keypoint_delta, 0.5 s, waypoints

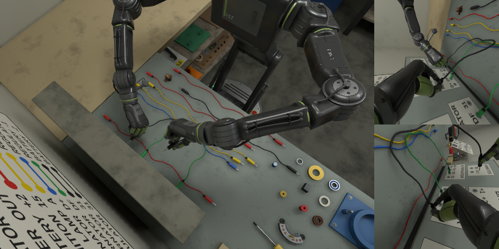R -247 840 296, -41 77 -48, 76 0 -65, 1, tips 15 36 125, 16 58 126, 6 44 65, -10 42 58, -21 41 53. L -77 703 214, -51 78 -36, 58 0 -82, 0, tips 15 -36 125, 16 -58 127, 7 -44 64, -10 -42 58, -22 -41 53. Base. Camera 922, -4 93 37, 100 5 0

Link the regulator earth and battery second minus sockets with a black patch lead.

R490497494508502494502502501t501508498i501492498m500500500r500500500l500500500 L500500500498499504503499496t501492498i501509498m500500500r500500500l500500500 B500500500
